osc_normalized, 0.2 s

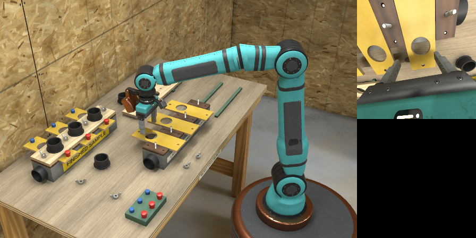R 633 234 113, 0 1 -100, 1 100 1, 88. Base. Camera -120 1549 1157, 35 -75 -56, -91 -42 -1

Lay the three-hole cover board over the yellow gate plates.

[0.112, -0.237, 0.033, 0.001, 0.000, 0.243, -0.59, 0.000, 0.000, 0.000]
